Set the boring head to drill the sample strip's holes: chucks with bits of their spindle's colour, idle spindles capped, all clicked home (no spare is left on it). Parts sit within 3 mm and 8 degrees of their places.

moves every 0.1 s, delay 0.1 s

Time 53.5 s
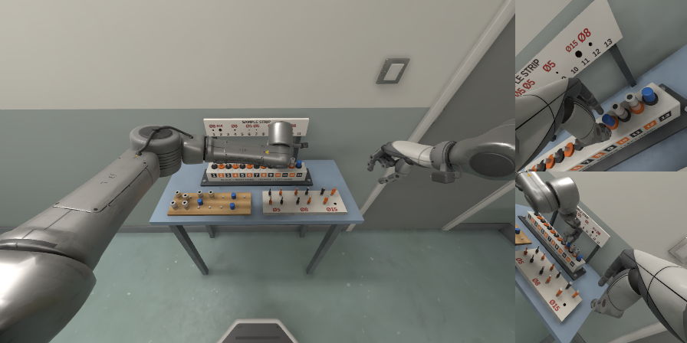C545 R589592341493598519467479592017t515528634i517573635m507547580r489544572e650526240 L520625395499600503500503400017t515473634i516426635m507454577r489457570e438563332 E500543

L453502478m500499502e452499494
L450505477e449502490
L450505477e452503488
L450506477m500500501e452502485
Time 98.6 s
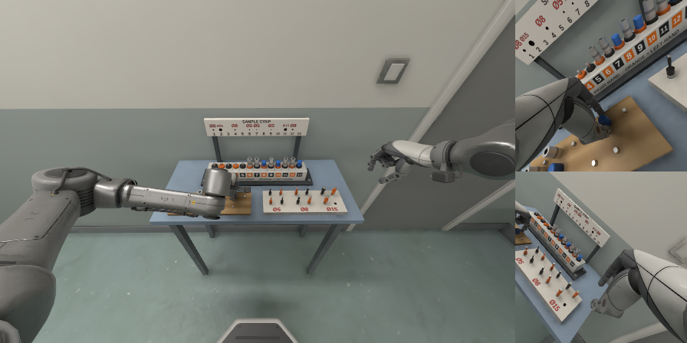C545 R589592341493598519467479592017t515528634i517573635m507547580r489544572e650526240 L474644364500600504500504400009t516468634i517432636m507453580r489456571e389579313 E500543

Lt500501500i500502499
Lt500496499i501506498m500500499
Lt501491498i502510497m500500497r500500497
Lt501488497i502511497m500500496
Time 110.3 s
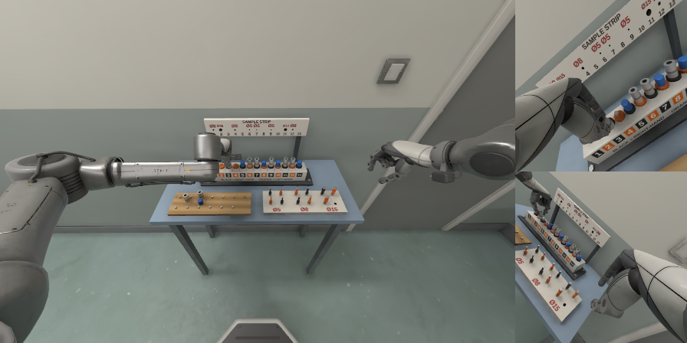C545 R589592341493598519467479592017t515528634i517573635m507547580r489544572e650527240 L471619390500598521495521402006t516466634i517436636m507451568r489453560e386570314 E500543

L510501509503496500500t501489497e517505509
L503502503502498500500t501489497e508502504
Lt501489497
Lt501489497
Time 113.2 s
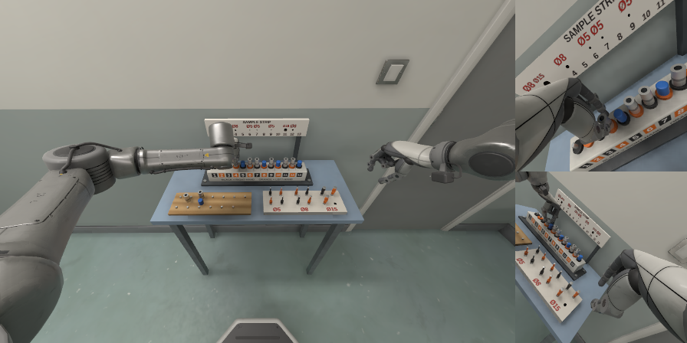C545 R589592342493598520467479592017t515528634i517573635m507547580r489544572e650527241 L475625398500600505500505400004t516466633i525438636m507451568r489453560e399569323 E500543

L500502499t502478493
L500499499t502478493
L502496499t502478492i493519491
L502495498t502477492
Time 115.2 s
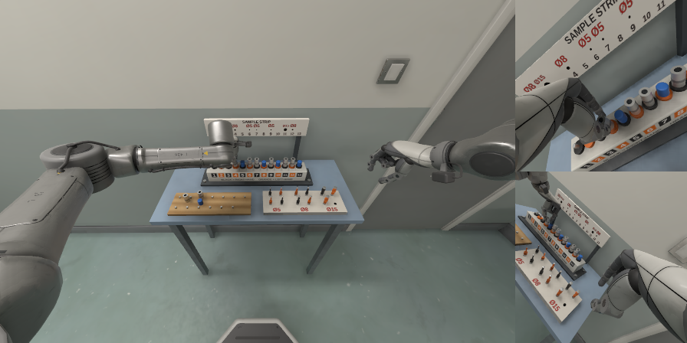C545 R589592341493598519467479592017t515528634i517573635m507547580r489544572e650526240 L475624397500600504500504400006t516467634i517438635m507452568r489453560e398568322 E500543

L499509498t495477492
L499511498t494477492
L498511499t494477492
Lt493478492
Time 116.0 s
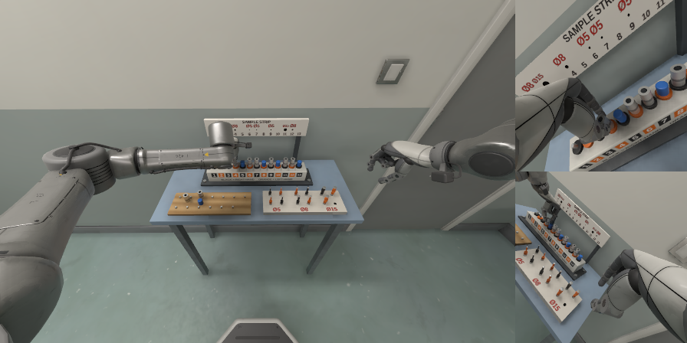C545 R589592342493598519467479592017t515528634i517573635m507547580r489544572e650527241 L475625397500600505500505400005t516466634i518438635m507452568r489453560e398569322 E500543

L499495498t502477492
Lt502478492i504523490
Lt502478492
Lt502478492
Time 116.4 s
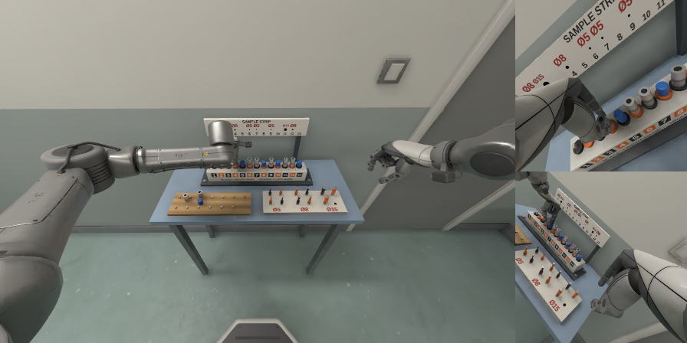C545 R589592341493598519467479592017t515528634i517573635m507547580r489544572e650526240 L475624397500600504500504400005t516466634i517437636m507452568r489453560e398569321 E500543

Lt501483495i503518493
Lt500494498i501506498
Lt500501500i500499500
hold
hold
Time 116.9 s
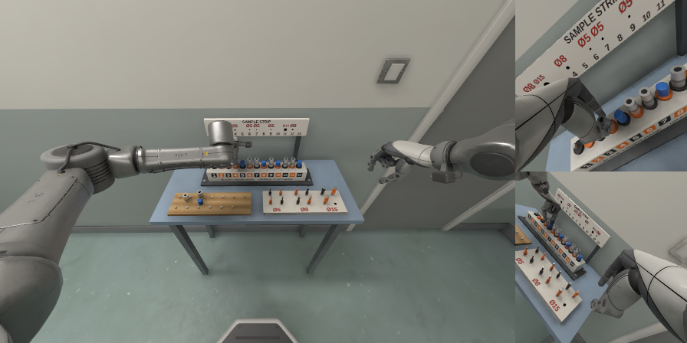C545 R589592341493598519467479592017t515528634i517573635m507547580r489544572e650526240 L475624397500600505500505400008t516468634i517436636m507451568r489453560e398569321 E500543

Lt500501500i500500499
Lt500503500i500498500
Lt499507499i499492499m500501503r500501503
Lt499506500i499490500m500503505r500503506
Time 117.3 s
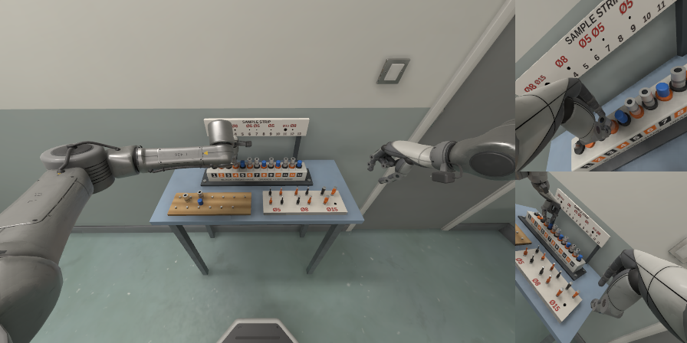C545 R589592341493598519467479592017t515528634i517573635m507547580r489544572e650526240 L475623397500600504500504400011t515470634i517434636m507452568r489453560e398569322 E500543

Lt499503500i499493500m500501508r500503507
L499498499t500500501m500500505r500502507
L497491497m500500503
L495484494500501500500t500499500i500501500m500500502r500500503e494489499
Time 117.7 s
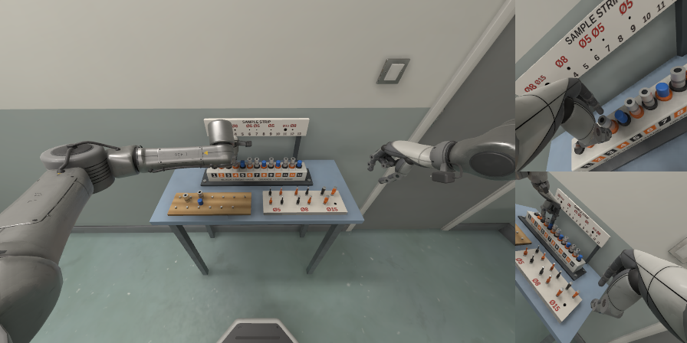C545 R589592341493598519467479592017t515528634i517573635m507547580r489544572e650526240 L475623397500600504500504400019t514474634i516425636m507453575r489457569e398568322 E500543

L487485485500507500500m500499504e481488492
L478491475500513500500r500500501e466489482
L470503466499517499500m500500502
L466512461499519499500m500500502
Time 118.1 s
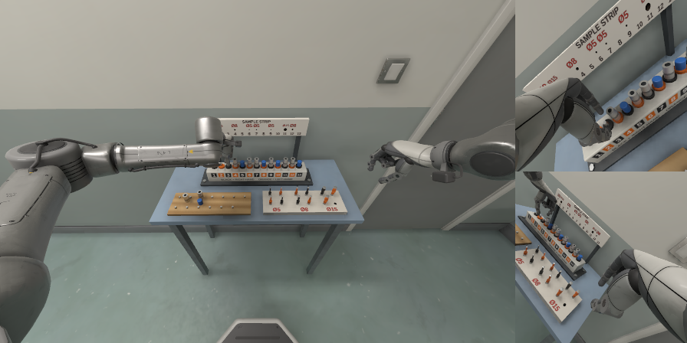C545 R589592341493598519467479592017t515528634i517573635m507547580r489544572e650526240 L469618389500600505488505401018t515473634i516425636m507453579r489457571e389564318 E500543

L465517460499520500500
L465518460499520500500t500499500
L465519459499520500500
L466518459499519500500e466487461
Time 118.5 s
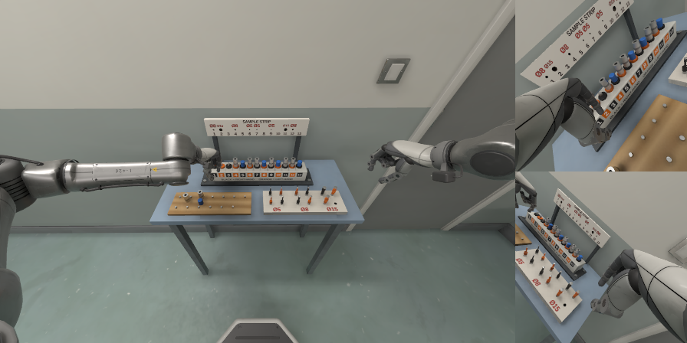C545 R589591341493598519467479592017t515528634i517573635m507547580r489544572e650526240 L455625373501600504460504408017t515473634i516426636m507453580r489457571e371563303 E500543

L468517463499518499500
L472515468499516499500
L480511476499511500500
L487506485499507500500
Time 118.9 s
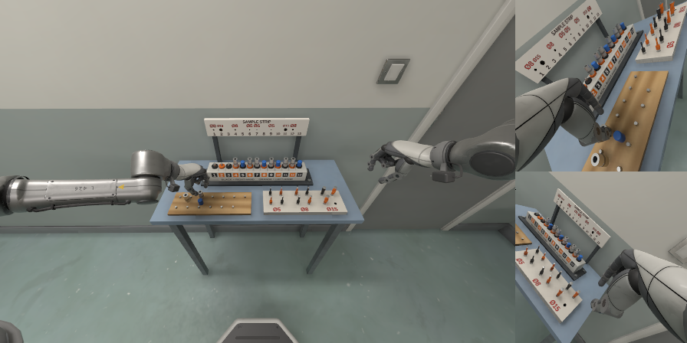C545 R589592341493598519467479592017t515528634i517573635m507547580r489544572e651527241 L443632359502600504439504421017t515472634i516426636m507453580r489457571e359558288 E500543

L494504493
L498501497
hold
hold
hold
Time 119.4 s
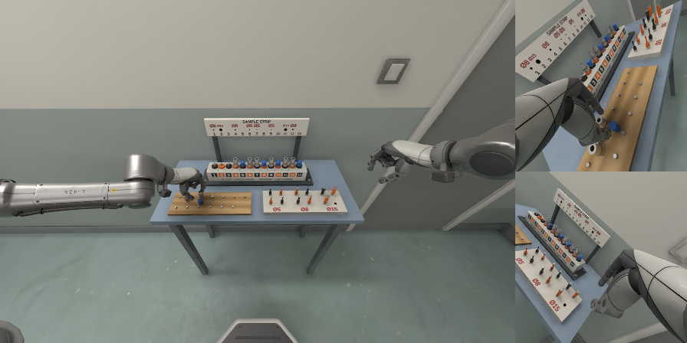C545 R589592341493598519467479592017t515528634i517573635m507547580r489544572e650527240 L441633357502600503436504423017t515472634i516426636m507453580r489457571e357556284 E500543

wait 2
L501500500
hold
L500499499
hold
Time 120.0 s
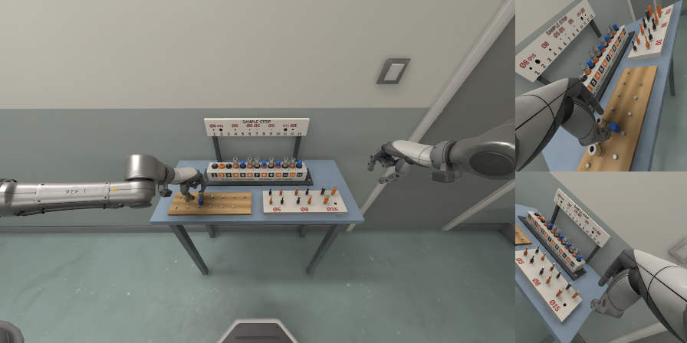C545 R589592341493598519467479592017t515528634i517573635m507547580r489544572e650527240 L441633357502600503436504423017t515472634i516426636m507453580r489457571e357556285 E500543

hold
L499507498500501500500
L500514498
L500520498
L500522499t500498500i500503500
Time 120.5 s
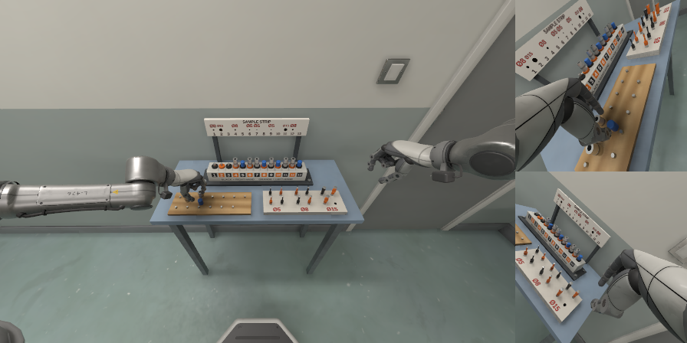C545 R589592342493598519467479592017t515528634i517573635m507547580r489544572e650527241 L441636357502600503435503424017t515472634i516426636m507453580r489457571e357558285 E500543

L500518499t501495500i500506500
L499511499i500506500
L500505499t501495500i501506500
Lt501496500i501506500
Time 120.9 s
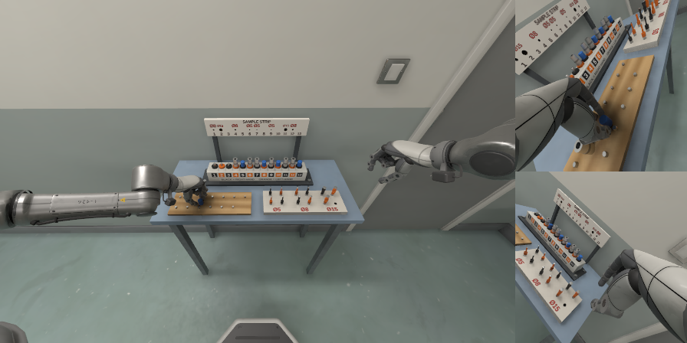C545 R589592341493598519467479592017t515528634i517573635m507547580r489544572e650527240 L441643357502600503435503424010t515468634i516431636m507453580r489457571e358564285 E500543

Lt501496500i501506500
L499499499t500498499i500504499m500500499
Lt501493498i501508497m500500498r500500498
Lt501489496i502511495m500500496r500500497
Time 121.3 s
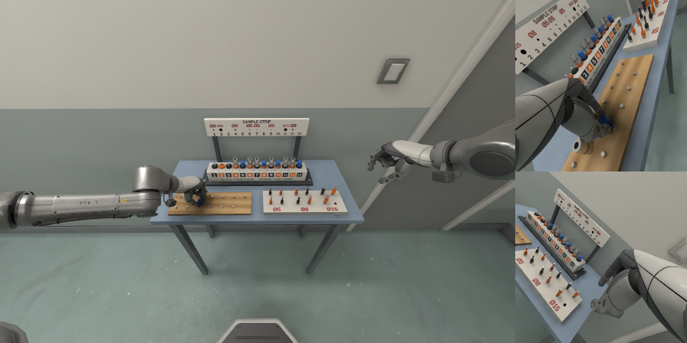C545 R589592341493598519467479592017t515528634i517573635m507547580r489544572e650527240 L441644357502600503436504424007t516467635i517434636m507453580r489457571e358564285 E500543

Lt501488496i502510496r500500497
L500498499t501487497i501511497m500500497r500500497
L500492499t501488497m500500497r500500497
L500484500t501488497m500500497r500500497
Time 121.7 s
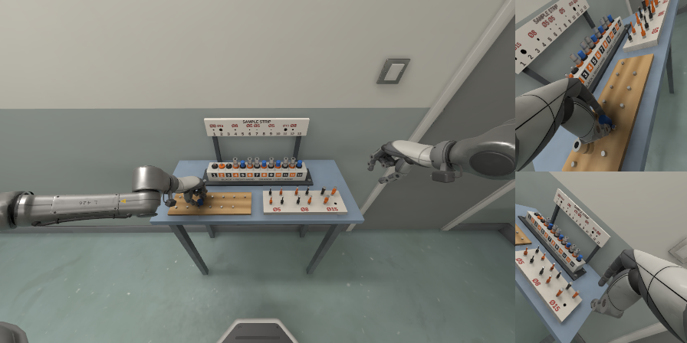C545 R589592341493598519467479592017t515528634i517573635m507547580r489544572e650527240 L441644357502600503436503424006t516466634i517435635m507453576r489457568e358564285 E500543

L504474505501497500500t501489497m500500497r500499497
L508468511502494500500t501488497m500500497r500499497
L513471518503490499500t501488497m500500497r500499497e508496514
L518478525504485498500t501488496i502511496m500500497
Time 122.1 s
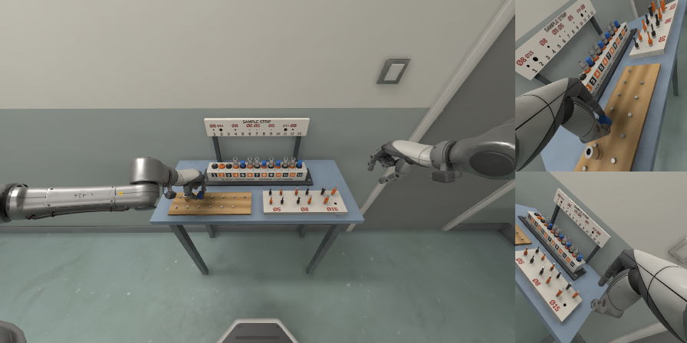C545 R589592341493598519467479592017t515528634i517573635m507547580r489544572e651527241 L443634359502600504439505421006t516466634i517435636m507453573r489456564e358560286 E500543

L521485530505483498500t501488496m500500497r500499498
L522488532505483498500t501488496m500499497
L523489532505483498500t501489497r500499499
L523489532506482499500t501489497r500499499
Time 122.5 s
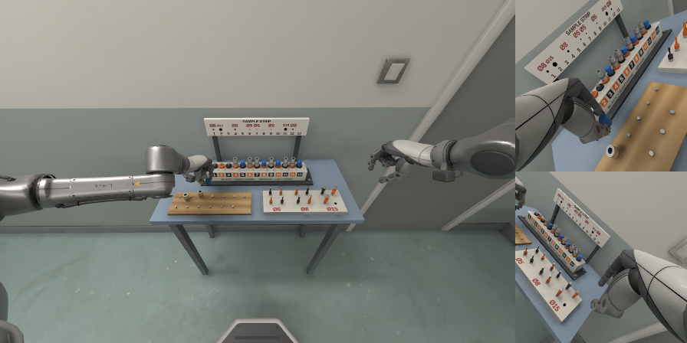C545 R589591341493598519467479592017t515528634i517573635m507547580r489544572e650526240 L451627371503599510458511410006t516466634i517435635m507452569r489455561e365565295 E500543

L523489532506482499500t501489497
L523490532506483499500t501488497
L522492531506485499500e535512527
L519494528505486499500e534510524
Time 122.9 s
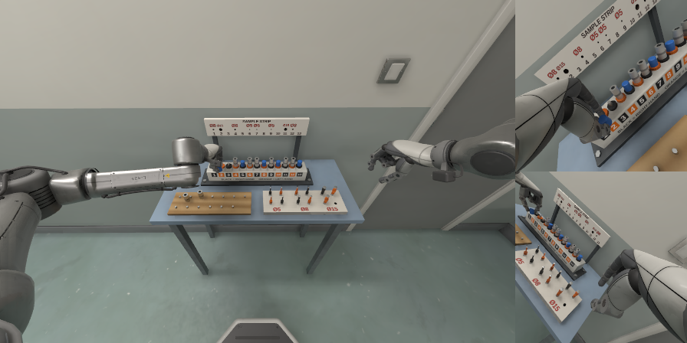C545 R589591341493598519467479592017t515528634i517573635m507547580r489544572e650526240 L460623386502598518482518403006t516466634i517435635m507451568r489454560e377573306 E500543

L514498519504489499500
L508502510503492499500
L502502504
L500501500501498500500
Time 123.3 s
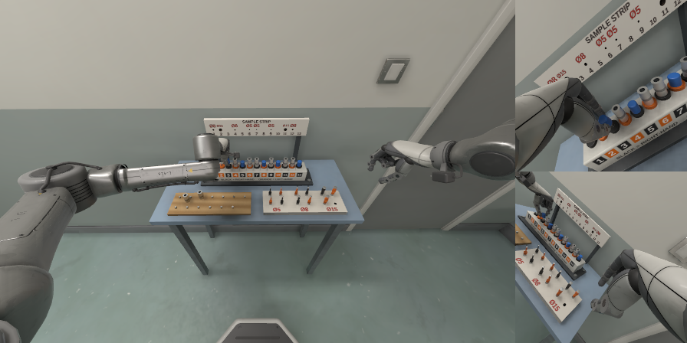C545 R589592341493598519467479592017t515528634i517573635m507547580r489544572e650526240 L467622395500597523499523403006t516466634i517435635m507451568r489454560e388577313 E500543

L499500499
L499500499501500500500
hold
L499499499
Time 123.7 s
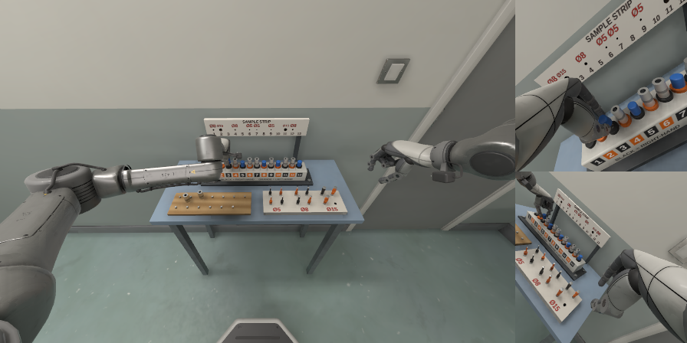C545 R589592341493598519467479592017t515528634i517573635m507547580r489544572e650526240 L467622395500597524500524403006t516466634i517435635m507451568r489454560e389578314 E500543

hold
hold
hold
L498499499
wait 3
L499501499499500501500
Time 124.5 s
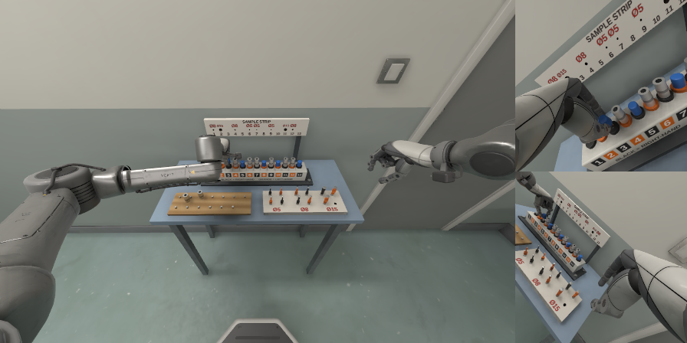C545 R589592341493598519467479592017t515528634i517573635m507547580r489544572e650526240 L467622395500597524500524403006t516466634i517435635m507451568r489454560e388578313 E500543

L499502499498500502500
L499502500
L499502500
L499502500
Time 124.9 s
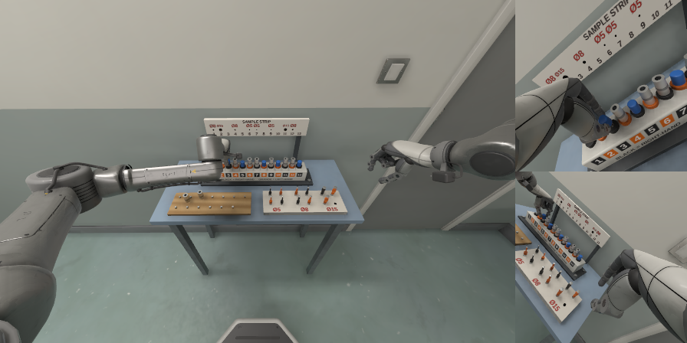C545 R589592341493598519467479592017t515528634i517573635m507547580r489544572e650526240 L466624395498597522500522403006t516466634i517435635m507451568r489454560e389578314 E500543

L499501501499500500500
L499501503493500500500
L499501504487500500500
L499500502489499500500
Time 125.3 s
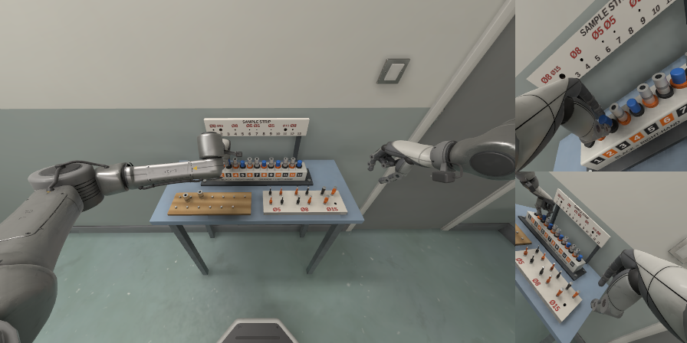C545 R589592341493598519467479592017t515528634i517573635m507547580r489544572e650526240 L467625396498599516500516401006t516466634i517435635m507451568r489454560e390578315 E500543

hold
hold
hold
L499503500496500500500t502482494i502516495r500500501
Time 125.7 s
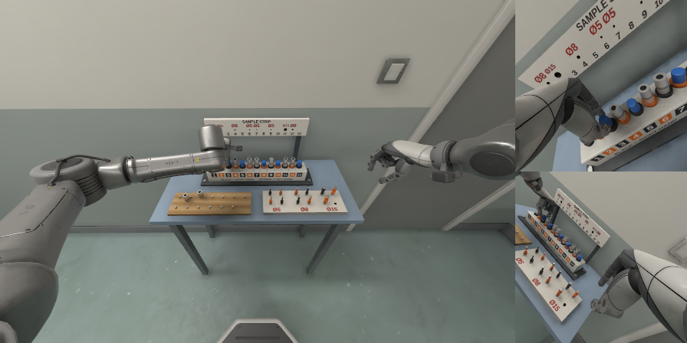C545 R589592341493598519467479592017t515528634i517573635m507547580r489544572e650526240 L466625396498600509500509400006t516466634i517435635m507451568r489454560e392575317 E500543

L499508501493500500500t503477492i504521492
L500510501t503477492
L500509500498500500500t503477492i504522492
L499509499t503477492r500500499
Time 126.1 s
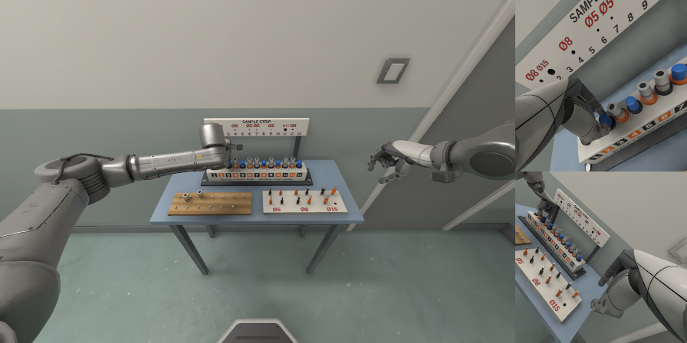C545 R589592341493598519467479592017t515528634i517573635m507547580r489544572e650526240 L466627397498600502500502400005t516465634i519436635m507451568r489454561e394575318 E500543

L500509499t503478492e502503500
L500509499t503477492i500522491e501502500
Le501502500
L500504499t502478493i501522491
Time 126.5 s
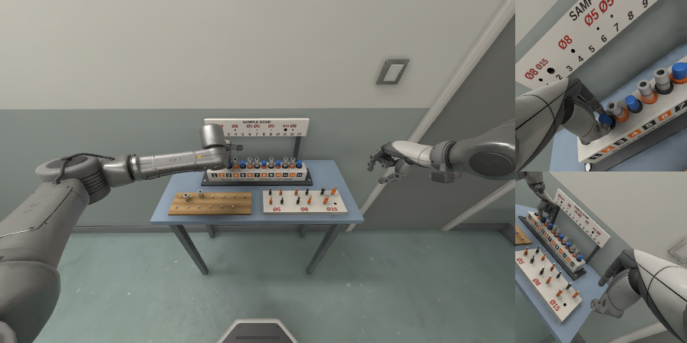C545 R589592342493598520467479592017t515528634i517573635m507547580r489544572e650527241 L466628397498600502500502400005t516465634i518436635m507451568r489454560e394575319 E500543

L499500499t502478492
L499497499t502478492
L499495498t502478492
Lt502477492
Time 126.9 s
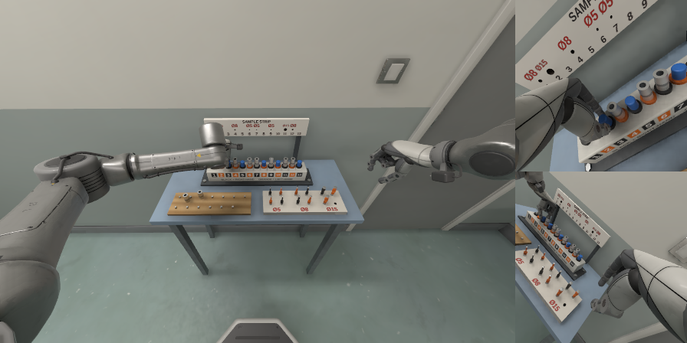C545 R589592341493598519467479592017t515528634i517573635m507547580r489544572e650527240 L466627397498600501500501400005t516465634i517436635m507452568r489454560e394574318 E500543

Lt502478492
Lt502478492
L500496499t501478492
Lt501483495i503517494
Lt500494498i501506498
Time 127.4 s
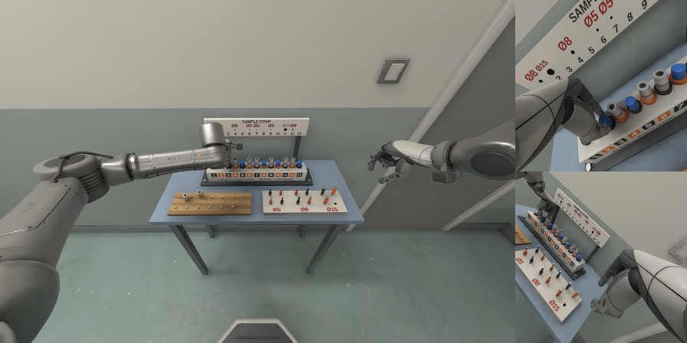C545 R589592341493598519467479592017t515528634i517573635m507547580r489544572e650526240 L466627396498600501500501400005t516465634i517435635m507452568r489454560e394573318 E500543

Lt500501500i500499500
hold
hold
Lt500500499i500499500
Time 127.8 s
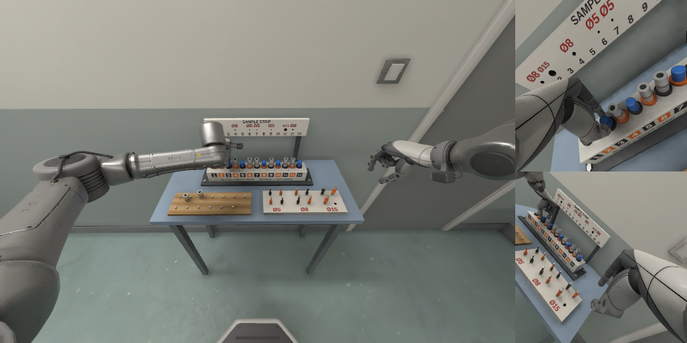C545 R589592341493598519467479592017t515528634i517573635m507547580r489544572e650526240 L467626397498600502500502400008t516467634i517433636m507452568r489454560e394573318 E500543

Lt500503500i500497500
Lt499507500i499492500m500501503r500501503
Lt499506500i499494499m500500505r500501506
Lt500503500m500503505r500501507
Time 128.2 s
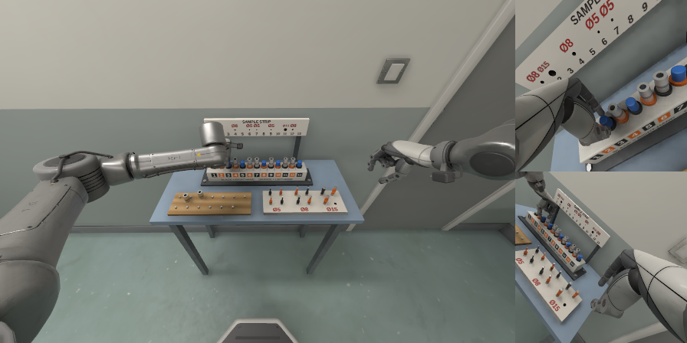C545 R589592341493598519467479592017t515528634i517573635m507547580r489544572e650526240 L467626397498600502500502400015t515471634i516428636m507452569r489454562e394573318 E500543

Li500499500m499501507r500501506
Lm499499505r500501505
L498498499m499499505r500501504
L498491498i500501500
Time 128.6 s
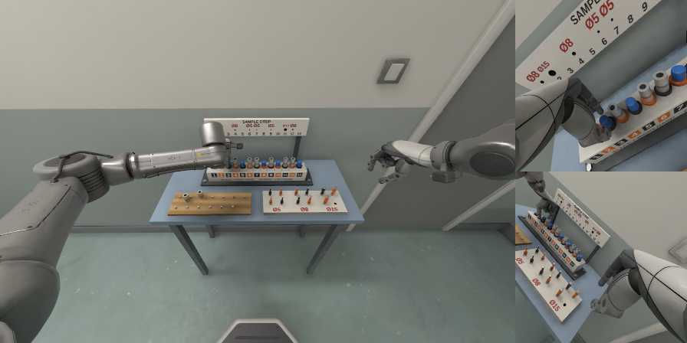C545 R589592341493598519467479592017t515528634i517573635m507547580r489544572e650526240 L467626397498600502500502400018t515473634i516425636m507453577r489456570e394573318 E500543

L496484494m500500502
L486483483m500500502
L475488471501500499500
L468501462e463498474
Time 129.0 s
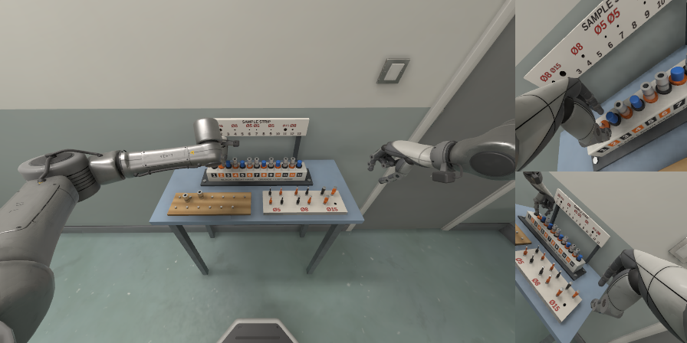C545 R589592341493598519467479592017t515528634i517573635m507547580r489544572e650526240 L463621392498600502500502400017t515473634i516426636m507453580r489456571e390571317 E500543

L466513459
L466520459500500499500
L467521461
L471520465
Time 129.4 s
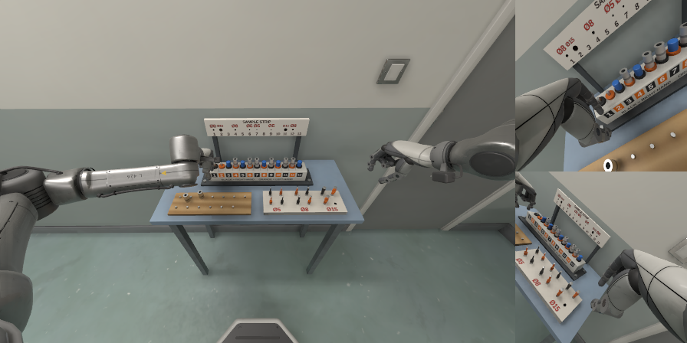C545 R589592341493598519467479592017t515528634i517573635m507547580r489544572e650526240 L450626376499600504500504400017t515473634i516426636m507453580r489456571e375572304 E500543

L476516469
L483511478
L489507486
hold
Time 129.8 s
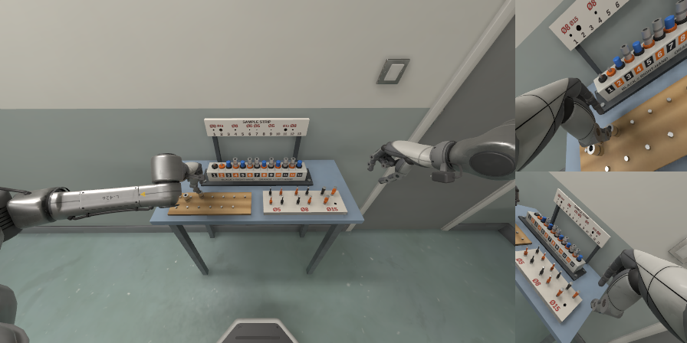C545 R589592341493598519467479592017t515528634i517573635m507547580r489544572e650527241 L441632365500600504500504400017t515473634i516426636m507453580r489456571e365574293 E500543

L498501498
hold
hold
L500504498e500499501
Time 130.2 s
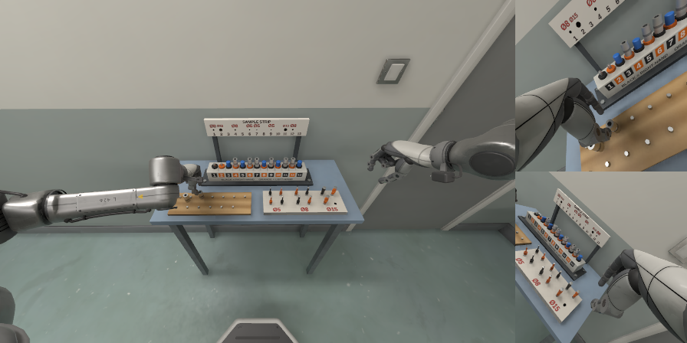C545 R589592341493598519467479592017t515528634i517573635m507547580r489544572e650527240 L440633364499600503500503400017t515473634i516426636m507453580r489456571e364574291 E500543

L500510498
L500514498500500499500
L499516498t500499500i500502500
L499513499t501496500i500505500
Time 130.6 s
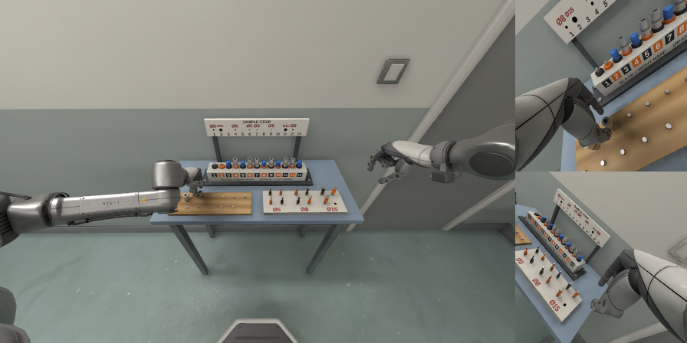C545 R589592341493598519467479592017t515528634i517573635m507547580r489544572e650527240 L440638364500600503500503400017t515473634i516426636m507453580r489456571e364575291 E500543

L500508499i500506500
L500503499t500496501i500506500
Lt500497501i500506500
Lt501496500i501506500
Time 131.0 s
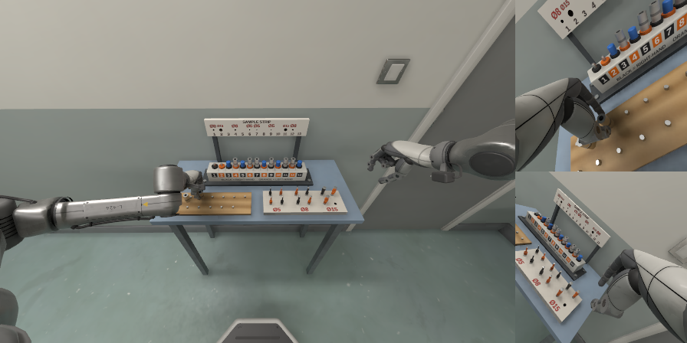C545 R589592341493598519467479592017t515528634i517573635m507547580r489544572e650527240 L440641364500600503500503400010t515469634i517432636m507453580r489456571e364578290 E500543

Lt501494500i500500499
Lt500498499i500502499
Lt501495498i501508498m500500499r500500499
Lt501491497i502513497m500500497r500500497
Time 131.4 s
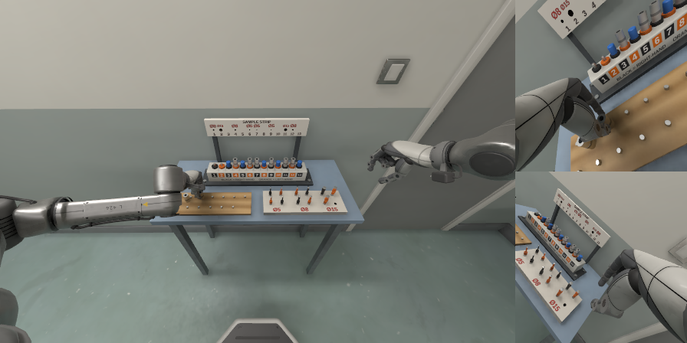C545 R589592341493598519467479592017t515528634i517573635m507547580r489544572e650527240 L440641364500600503500503400007t516466635i517433636m507453581r489456571e364578290 E500543

Lt501488497i502515496m500500496
Lt501488497r500500497
L500496499t501488497i502513496m500500497r500500497
L500489499t501492498i502509497m500500497r500500497
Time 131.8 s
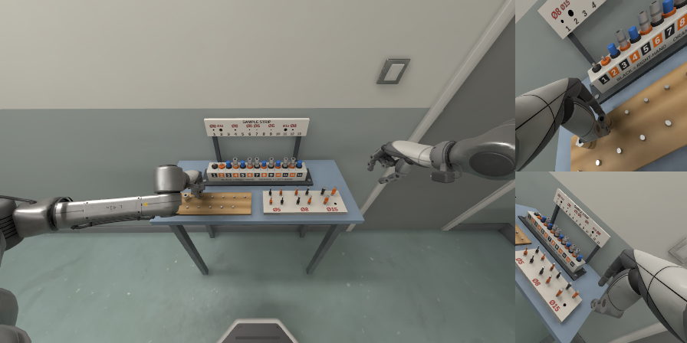C545 R589592341493598519467479592017t515528634i517573635m507547580r489544572e650527240 L440641364500600503500503400006t516466634i517435636m507453577r489456568e364578290 E500543

L503478504502500500500t500493498i501508497m500500497r500500497
L508467512503500500500t501494498i501506498m500500497r500499497
L515465523505500500500t501494498m500500497
L521471533507500501500t501492498i501507498e519495526
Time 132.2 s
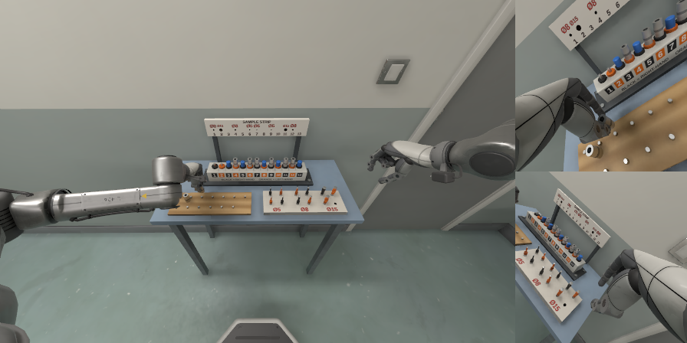C545 R589592341493598519467479592017t515528634i517573635m507547580r489544572e651527241 L442631368500600506500506400007t516467634i517435635m507453573r489456564e365575292 E500543

L525478538508500501500t501491498i501508498r500499499e524499529
L526480540508500500500t501490498i501509498m500499498
L524482537508500500500t501489497i501511497r500499498
L520484532507500500500t501488497i502512496m500499497
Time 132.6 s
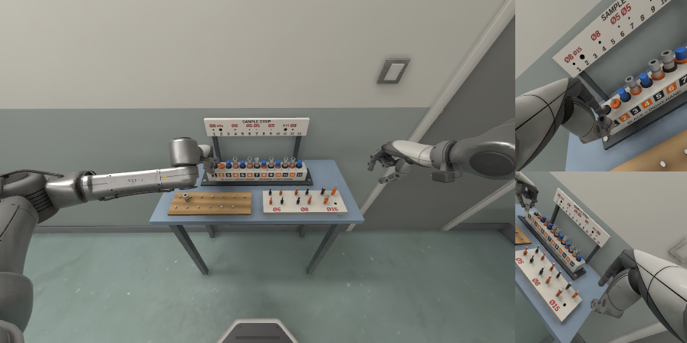C545 R589592341493598519467479592017t515528634i517573635m507547580r489544572e650527240 L453622384500599516500516401006t516466634i517435636m507452570r489454562e374574303 E500543

L515491523506500500500t501488497i502513496
L509497515505500500500t501488497i502512496
L504501507504500500500t501487496r500499499
Lt501487496
